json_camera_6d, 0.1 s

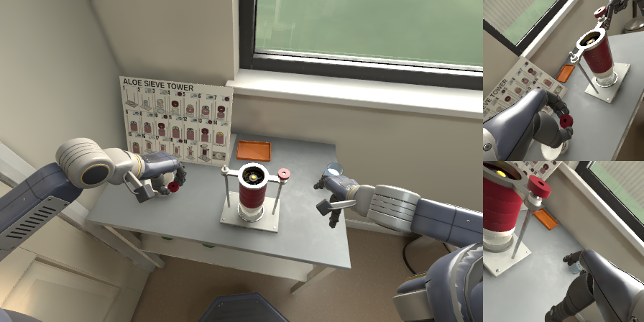R 237 121 605, -1 62 79, -9 -79 61, 96, tips 15 -12 123, 24 105 124, 7 106 125, -10 40 66, -22 39 60. L -187 67 580, 0 62 79, -60 63 -50, 23, tips 15 -28 124, 24 -66 125, 6 -66 125, -10 -42 56, -22 -41 51. Base. Head -5 52. Camera 683, 0 -62 -78
{"right": {"position": [0.237, 0.121, 0.605], "rotation": [-0.996, 0.064, -0.057, -0.085, -0.785, 0.613], "gripper": 0.096, "thumb": [0.015, -0.012, 0.123], "index": [0.024, 0.105, 0.124], "middle": [0.007, 0.106, 0.125], "ring": [-0.010, 0.040, 0.066], "little": [-0.022, 0.039, 0.060]}, "left": {"position": [-0.187, 0.067, 0.580], "rotation": [0.802, 0.471, -0.369, -0.598, 0.629, -0.497], "gripper": 0.023, "thumb": [0.015, -0.028, 0.124], "index": [0.024, -0.066, 0.125], "middle": [0.006, -0.066, 0.125], "ring": [-0.010, -0.042, 0.056], "little": [-0.022, -0.041, 0.051]}, "base": [0.000, 0.000, 0.000], "head": [-0.089, 0.900]}

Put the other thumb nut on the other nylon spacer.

{"right": {"position": [0.237, 0.121, 0.605], "rotation": [-0.996, 0.063, -0.057, -0.085, -0.785, 0.613], "gripper": 0.096, "thumb": [0.015, -0.012, 0.123], "index": [0.023, 0.105, 0.125], "middle": [0.007, 0.106, 0.125], "ring": [-0.010, 0.040, 0.066], "little": [-0.021, 0.039, 0.060]}, "left": {"position": [-0.150, 0.041, 0.553], "rotation": [0.837, 0.431, -0.338, -0.548, 0.656, -0.519], "gripper": 0.008, "thumb": [0.016, -0.038, 0.122], "index": [0.023, -0.061, 0.124], "middle": [0.006, -0.061, 0.124], "ring": [-0.011, -0.042, 0.056], "little": [-0.021, -0.041, 0.051]}, "base": [0.000, 0.000, 0.000], "head": [-0.089, 0.900]}
